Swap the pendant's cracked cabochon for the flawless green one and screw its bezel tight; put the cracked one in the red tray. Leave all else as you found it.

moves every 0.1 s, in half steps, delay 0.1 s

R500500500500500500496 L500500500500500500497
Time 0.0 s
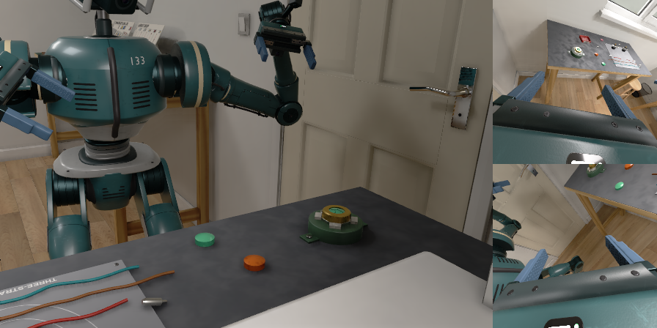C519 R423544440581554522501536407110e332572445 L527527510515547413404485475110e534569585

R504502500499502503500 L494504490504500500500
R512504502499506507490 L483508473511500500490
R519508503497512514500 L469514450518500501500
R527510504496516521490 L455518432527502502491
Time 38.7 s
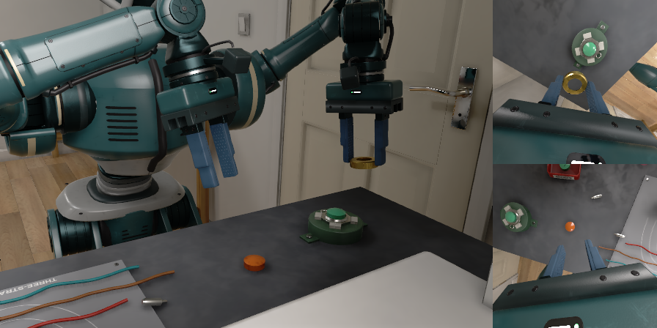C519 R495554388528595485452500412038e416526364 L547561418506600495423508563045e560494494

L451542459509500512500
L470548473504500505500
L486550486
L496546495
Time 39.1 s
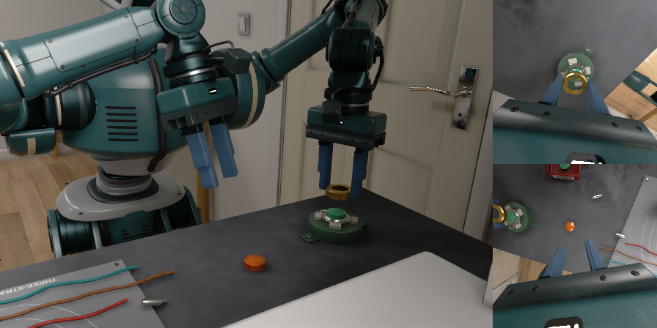C519 R495554388528595485452500412038e416526364 L540571412501600500423501563045e559495482

L500534500
L500522500
L500514500
hold
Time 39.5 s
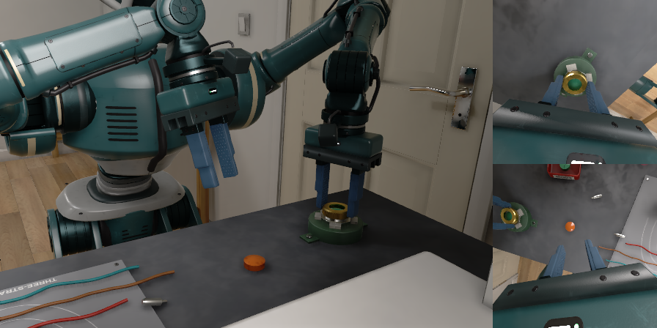C519 R495554388528595485452500412038e416526364 L540576412500600499423501563045e560497481

hold
L500502500500534500500
L501504502502568499500e516522502
L503504501502586499500
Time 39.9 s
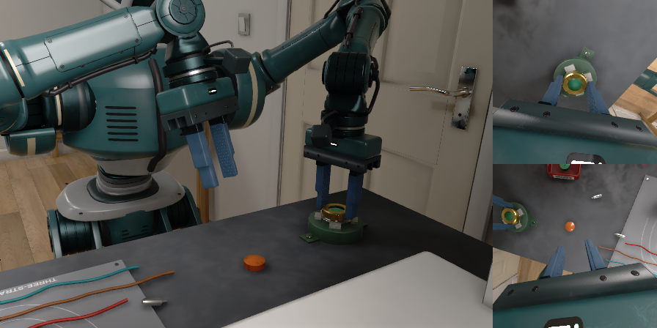C519 R495554388528595485452500412038e416526364 L539576412500600500441500581045e561499481

L502502499502598499500
L499500498500602500500
L499500498500602500500
L501500497500602500500e514524503
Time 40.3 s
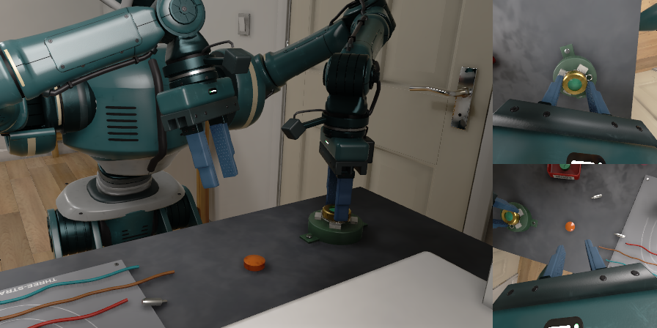C519 R495554388528595485452500412038e416526364 L540577412500600500513500599045e564503481

L501500497499604498500
L501500497499604498500
L501500497500604500500e511520500
L499500498500602500500
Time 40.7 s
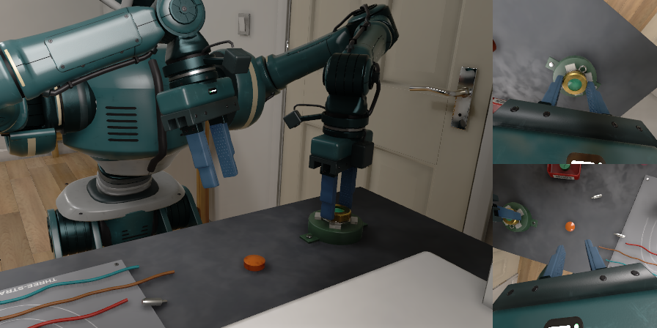C519 R495554388528595485452500412038e416526364 L540577413500600501580500561045e566508481

L499500498500602500500
L499500496499604498500
L499500496498604501500e501502502
L499500496498602501500
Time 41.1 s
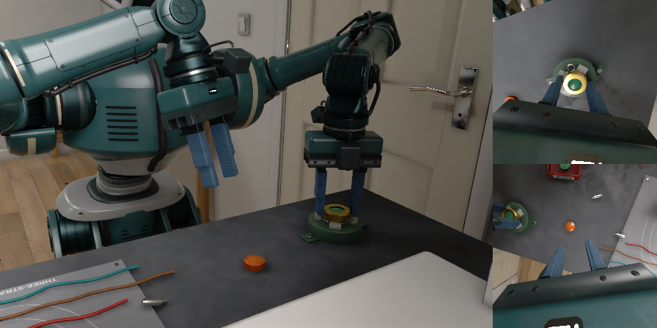C519 R495554388528595485452500412038e416526364 L540577413500600501599500487045e567509481

L499500496499602498500e500498500
L499500496499604498500
L499500496500604500500
L499500496500604500500e501502502
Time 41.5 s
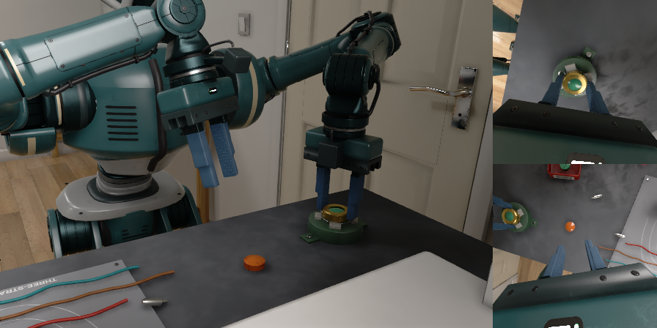C519 R495554388528595485452500412038e416526364 L540577412500600501561500421045e568510481

L499500496500604500500e496492501
L499500498500602500500
L499500498500602500500
L499498498499604498500e498494501
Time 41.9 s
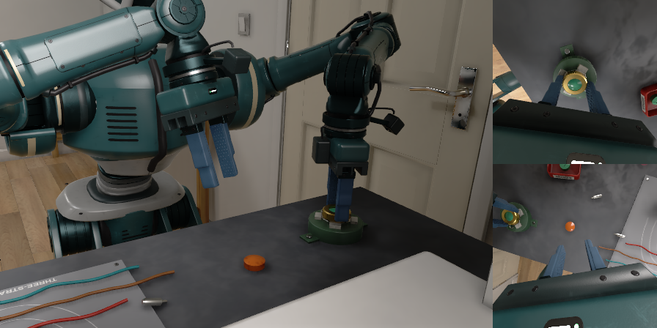C519 R495554388528595485452500412038e416526364 L540577412500600501487501401045e567510481

L499498498499604498500
L499498498500602500500
L499498498500604500500e498496501
L499498498500604500500
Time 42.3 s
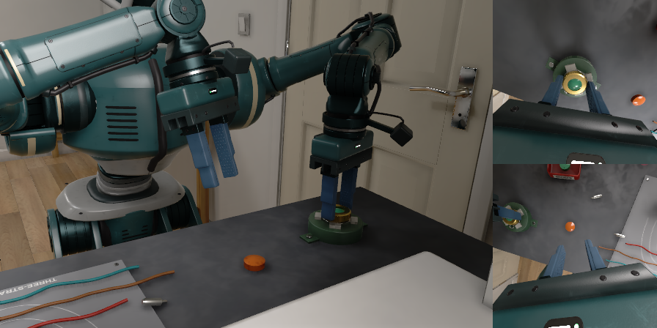C519 R495554388528595485452500412038e416526364 L540577412500600500420500439045e567510481

L499498498499600498500
L499498498499590498500
L499498498500574500510
L499498498500542500508
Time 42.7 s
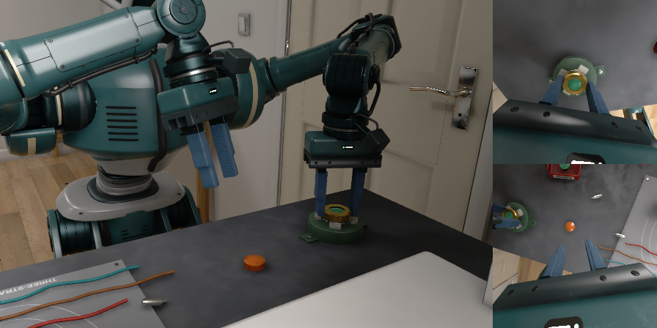C519 R495554388528595485452500412038e416526364 L540577412500600500400500502049e568511481

L500500500500514500500
hold
L501500502500494500500
L501502502500466500500
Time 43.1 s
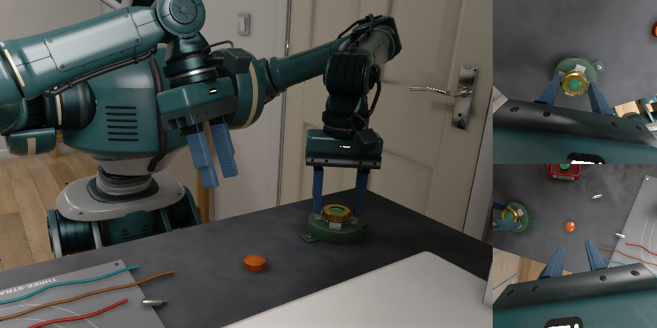C519 R495554388528595485452500412038e416526364 L540577412500600500400500507053e568511481

L501502502498434501500
L500502500498412501500
L500500500500402500500e496490500
L500500500501398502500
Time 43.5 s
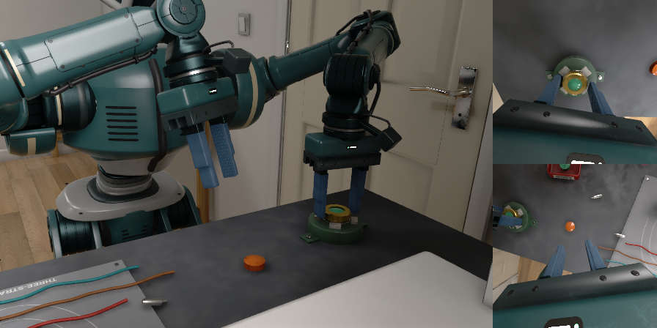C519 R495554388528595485452500412038e416526364 L540577412500600500410500457053e567509481

L500500500499396503500
L500500500498394501500
L500500500500396500500
L500500500500396500500
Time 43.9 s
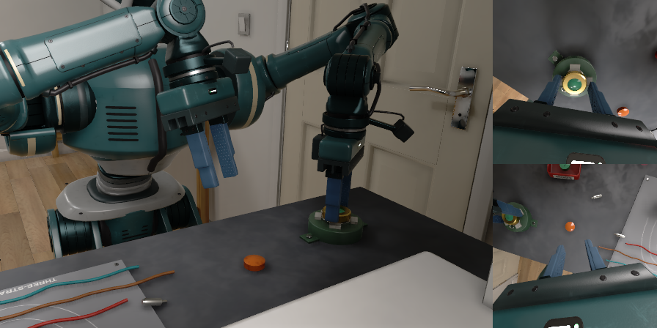C519 R495554388528595485452500412038e416526364 L540577412500600500477500403053e565504481

L500498500498396501500
L500498500498394501500e489484500
L500500500501396502500
L500500500501396502500e497496499
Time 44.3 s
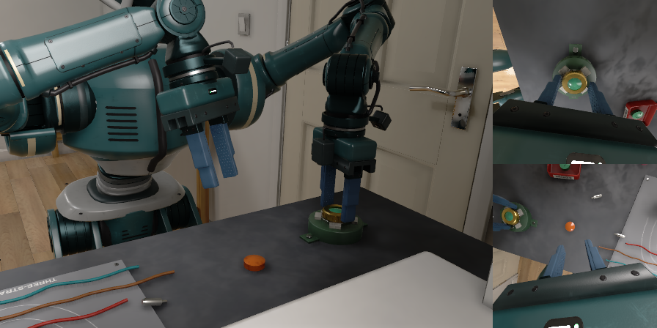C519 R495554388528595485452500412038e416526364 L540577412500600500554500416053e562500481

L500500500498396501500
L500502500498396501500e501500502
L500500500499396503500e502504499
L500500500499396503500e500500500
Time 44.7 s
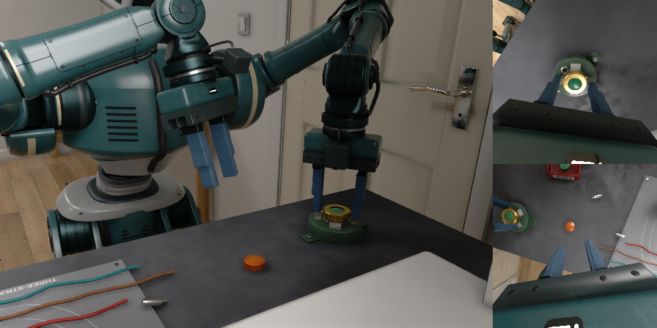C519 R495554388528595485452500412038e416526364 L540577412500600500595500470053e562500481

L500500500500398500500e502502499
L500500500500408500500
L500500500499424503500e500500500
L500500500499456503500
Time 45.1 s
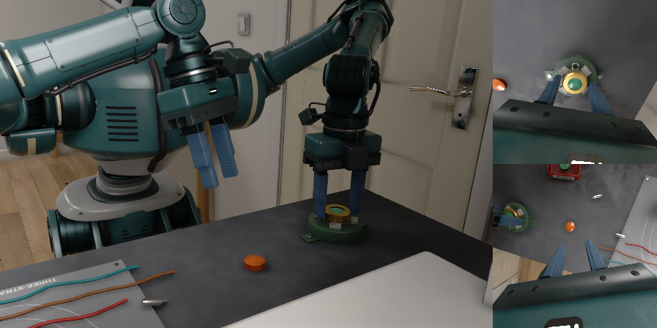C519 R495554388528595485452500412038e416526364 L540577412500600500589500546053e562500481

L500500500500486500500
hold
L500500500500500500487
hold
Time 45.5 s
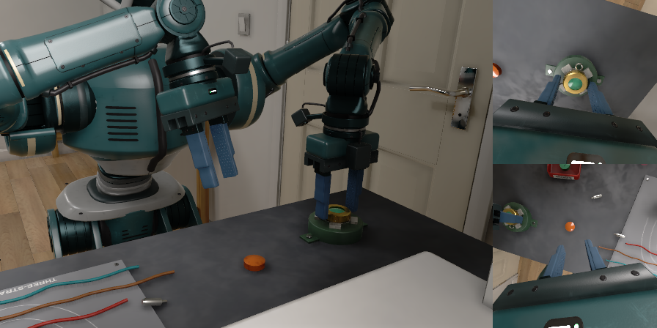C519 R495554388528595485452500412038e416526364 L540577412500600500585500552049e562500481

hold
hold
L500500500500506500500
L500500500500534500493
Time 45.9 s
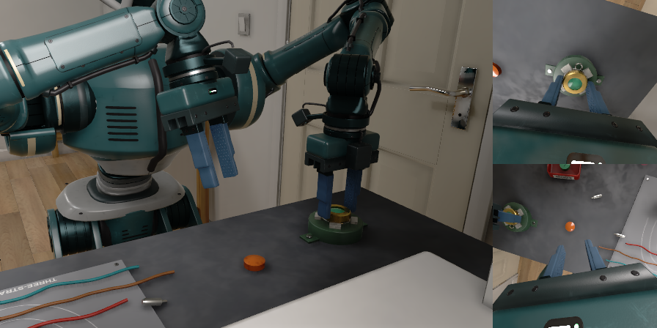C519 R495554388528595485452500412038e416526364 L540577412500600500586500551045e562500481

L500500500502566499504
L500500500501588497500
L500500500501598497500e513524501
L500500500501604497500
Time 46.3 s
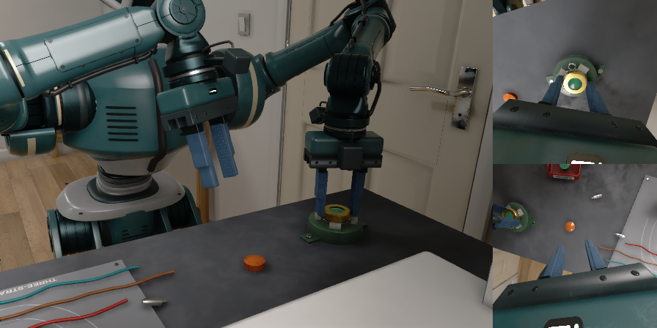C519 R495554388528595485452500412038e416526364 L540577412500600500600500492045e564504481

R500500500 L501500502501604497500
L501500502501604497500
L501500502501604497500
L503502501501604497500e510520498
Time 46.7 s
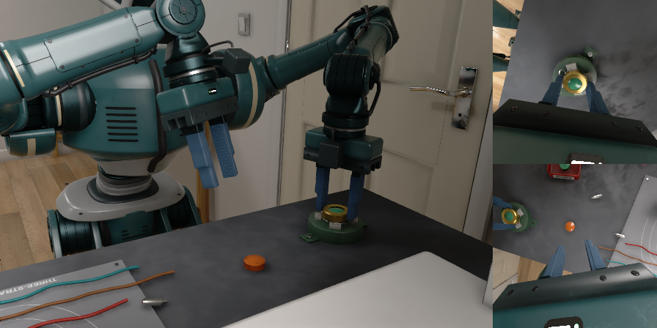C519 R495554388528595485452500412038e416526364 L540577412500600500564500423045e566508481

L503502501501604497500
L502502499499606498500e500502500
L502502499499606498500
L502502499501604497500
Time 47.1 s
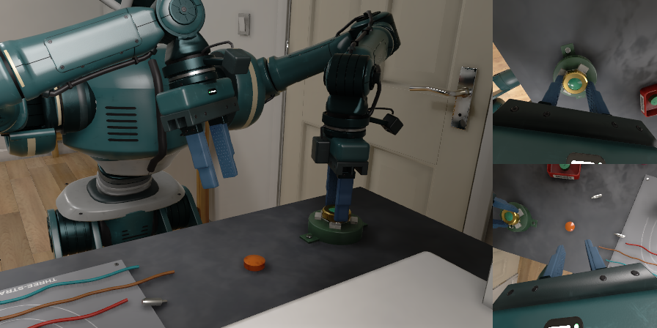C519 R495554388528595485452500412038e416526364 L539577412499600500489500401045e567510481

L502502499499604498500e497494499
L502502499499604498500
L502502499499604498500
L502502499499606498500e500502500
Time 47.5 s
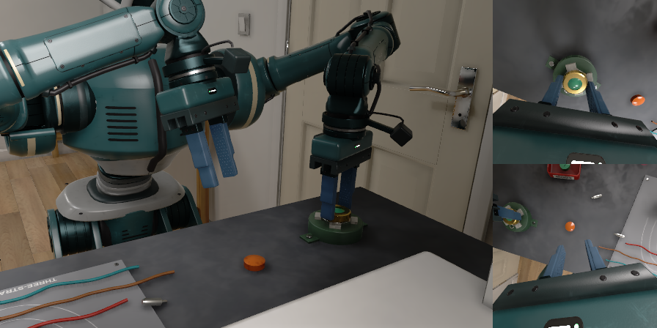C519 R495554388528595485452500412038e416526364 L540577413500600500421500438045e567510481

L501502497499602498500
L501502497499592498500
L501502497500574500510
L501502497498544501508
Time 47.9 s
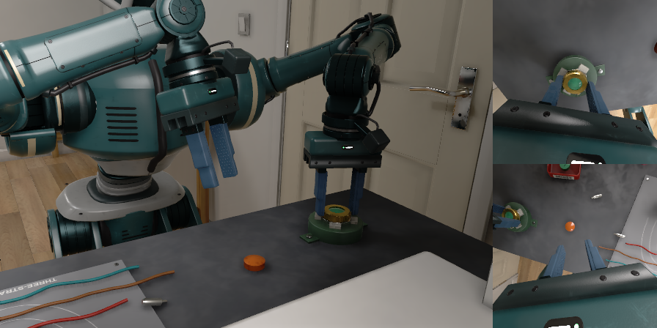C519 R495554388528595485452500412038e416526364 L540577413500600501400500496045e568510481

hold
hold
hold
hold
L500500500500466500500
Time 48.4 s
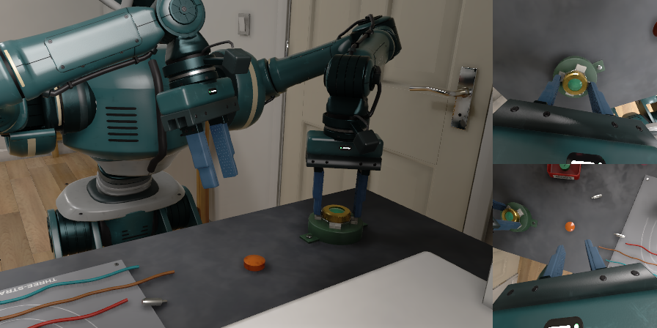C519 R495554388528595485452500412038e416526364 L540577412500600500400500509053e568511481

L500498500500432500500
L500498500500414500500
L498500501500402500500
L500500500498398501500
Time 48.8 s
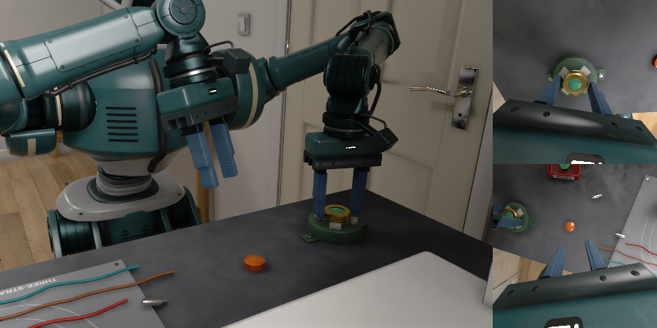C519 R495554388528595485452500412038e416526364 L540577412500600500409500458053e566508481

L500500500498396501500
L500500500499398503500
L500500500501398502500
L500500500501396502500
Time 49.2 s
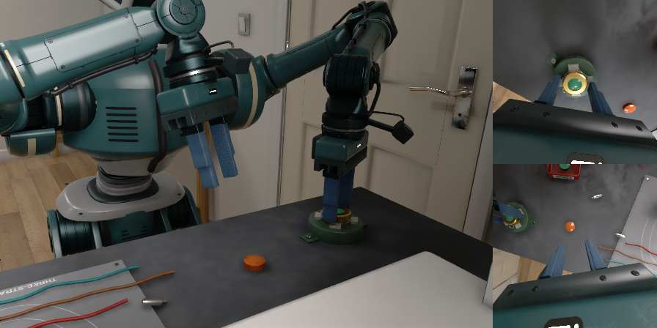C519 R495554388528595485452500412038e416526364 L540577412500600500466500406053e564503481

L499500498498396501500e490482497
L500500500498396501500
L500500500500396500500e497496499
L500500500501398502500
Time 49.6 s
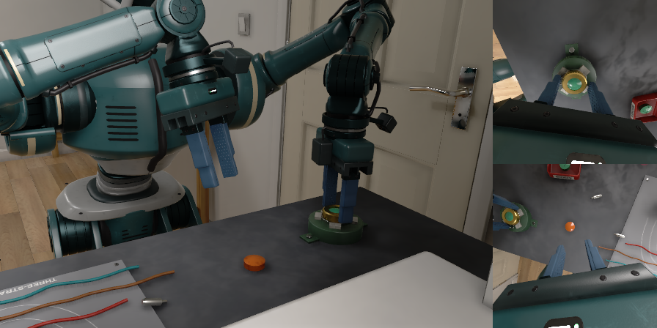C519 R495554388528595485452500412038e416526364 L540577412500600499543499410053e562500481

L500500500499398503500e503506501
L500498500500396500500e503504501
L501500502500396500500e502502499
L500500500498398501500e500500500
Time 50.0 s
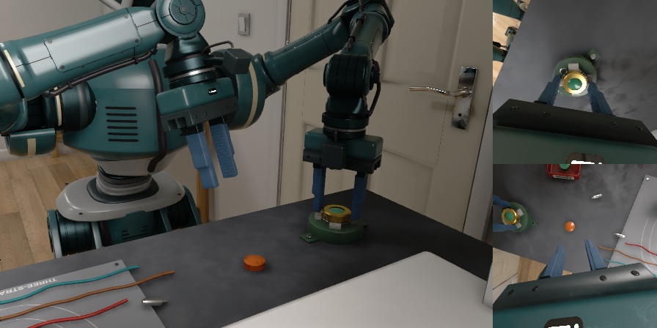C519 R495554388528595485452500412038e416526364 L540577412500600500594500467053e562500481

L500502500499398503500e498498501
L500500500499396503500e500502500
L500498500500398500500
L500500500500410500500e499498498
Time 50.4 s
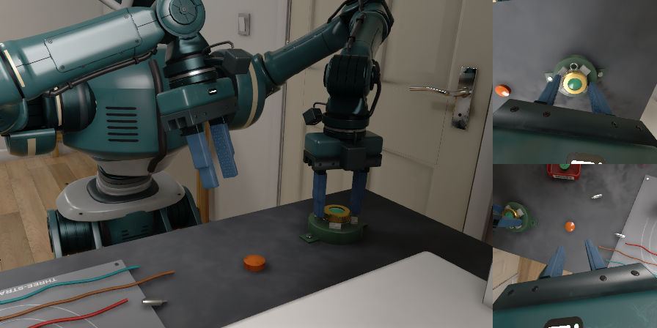C519 R495554388528595485452500412038e416526364 L540577412500600500590500543053e561500481

L500500500498426501500e507508501
L500502500499458503500
L500500500500486500500
L500500500500498500500
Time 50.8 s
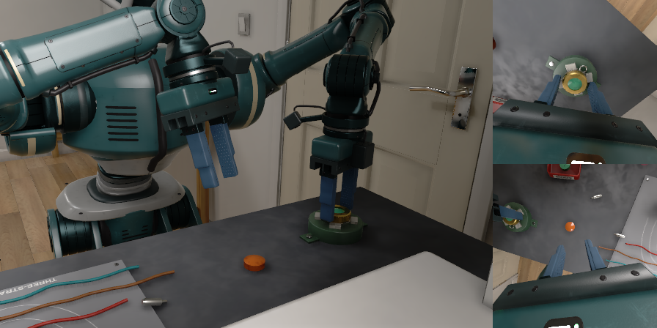C519 R495554388528595485452500412038e416526364 L540577412500600500563500578053e562500481

L500500500500502500487
hold
L500500500500500500500
hold
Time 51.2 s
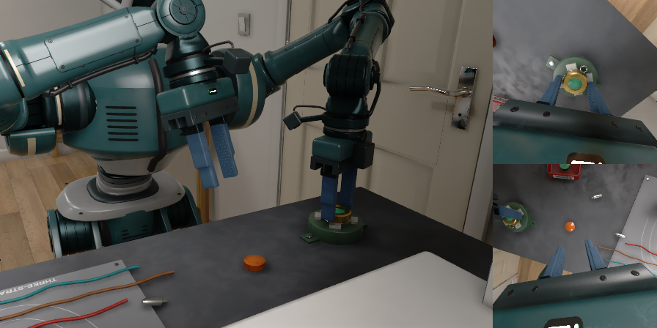C519 R495554388528595485452500412038e416526364 L540577412500600500563500578045e562500481

L500500500500506500500
L500500500500532500493
L500500500500562500504
L500500500502584499500
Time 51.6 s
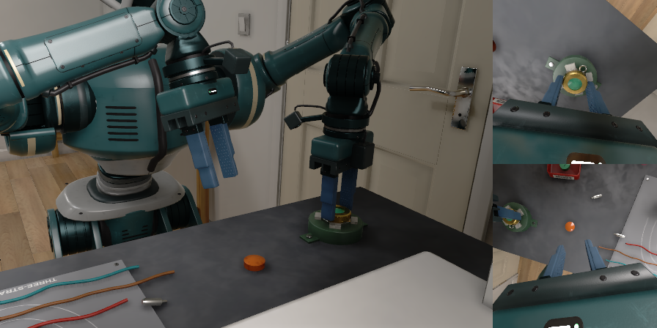C519 R495554388528595485452500412038e416526364 L540577412500600500575500566044e563502481

L500500500502594499500
L500500500501600497500e513524501
L500500500501602497500
L500500500502602499500
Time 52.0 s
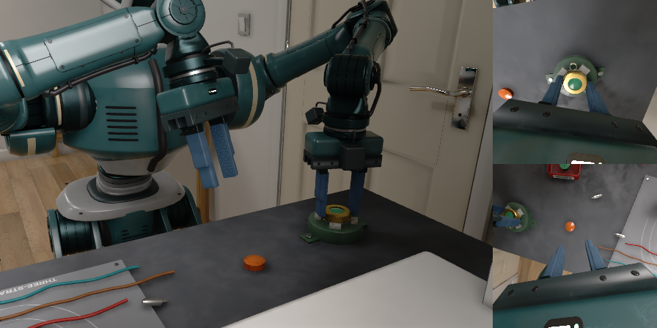C519 R495554388528595485452500412038e416526364 L540577412500600500600500500045e566506481

L500500500501600497500
L501500502499600498500
L501502502499602498500e509520501
L502502499501602497500e504510499
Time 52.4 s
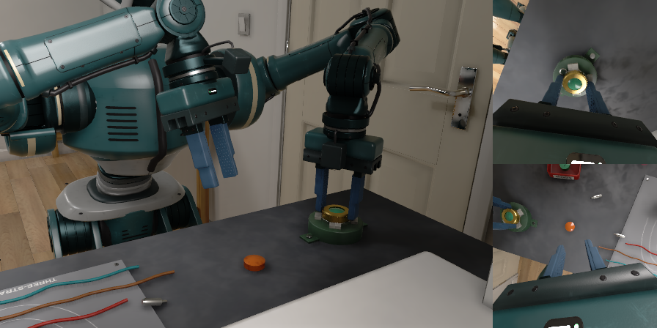C519 R495554388528595485452500412038e416526364 L540577412500600499572500430045e567510481

L502502499501600497500
L502502499499600498500
L502502499499602498500e498494501
L502502499499600498500
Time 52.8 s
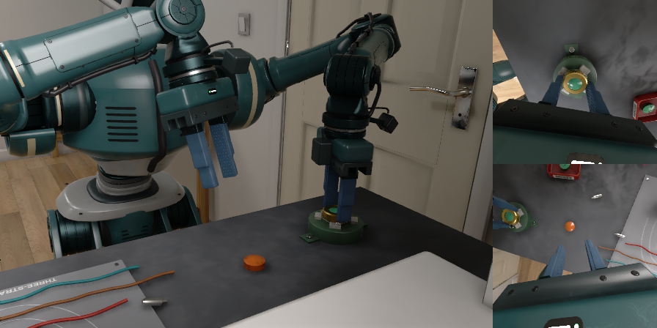C519 R495554388528595485452500412038e416526364 L540577412499600500503500400045e567510481

L502502499499600498500
L502502499499596498500
L502502499499592498500e496490500
L502502499499584498500
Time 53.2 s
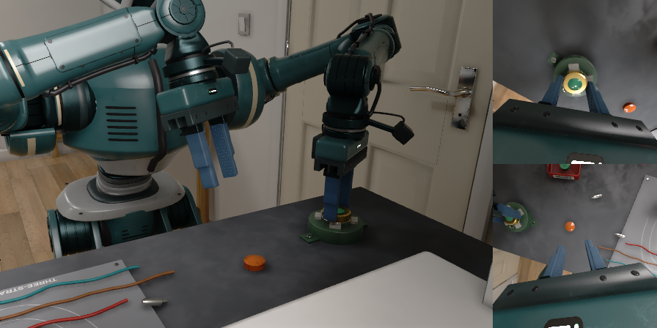C519 R495554388528595485452500412038e416526364 L540577413499600500434500425045e567510481

L502502499499574498500
L501502497499562498500
L501502497499546498500
L501502497500524500500
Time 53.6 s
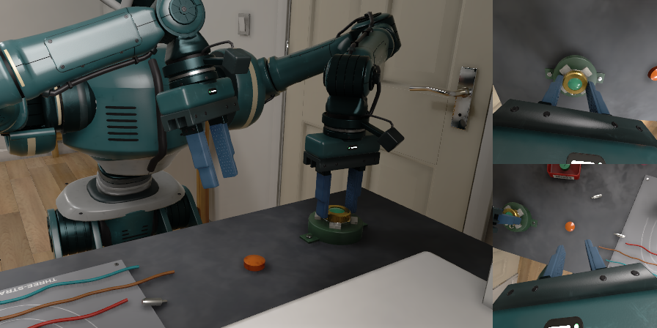C519 R495554388528595485452500412038e416526364 L540577413500600500405500467045e568510481

L501502497498508501500
hold
hold
L501502497499536498500
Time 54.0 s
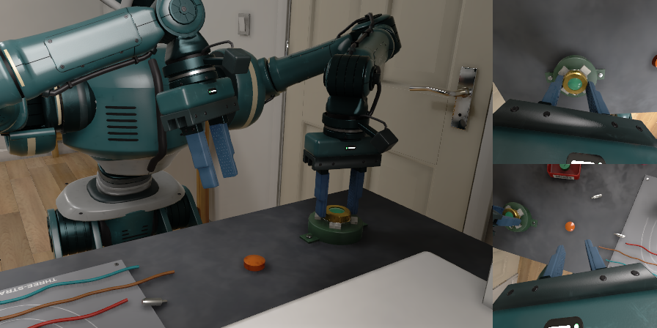C519 R495554388528595485452500412038e416526364 L540577413500600500403500474045e568511481

L501502497499568498500
L501500497500550500500
L501500497498518501500
hold
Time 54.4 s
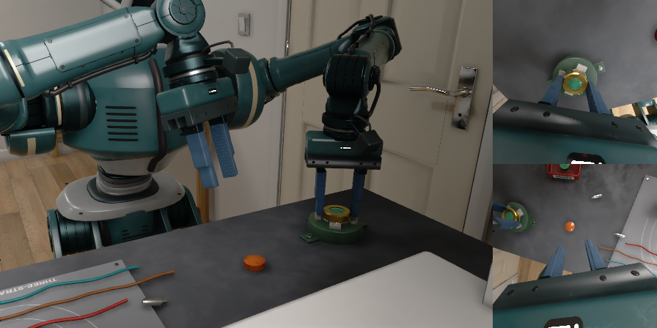C519 R495554388528595485452500412038e416526364 L540577412500600501400500506045e568512481

hold
L500500500500502500510
L500500500500502500508
hold
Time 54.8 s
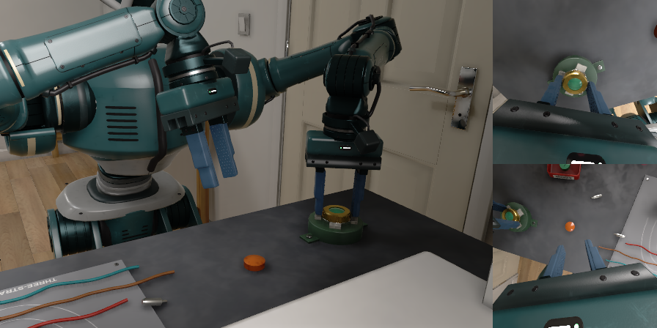C519 R495554388528595485452500412038e416526364 L540577412500600500400500507053e568512481

hold
L500492500
L500476500
L498460501495494498505
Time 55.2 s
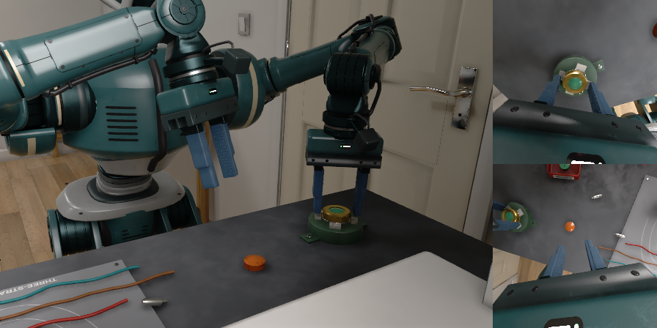C519 R495554388528595485452500412038e416526364 L540575412500600500400500507053e568511482

L497452503488486496500
L497450508483480496506
L496452510481476497500e500488539
L493456514479474496503e501492540
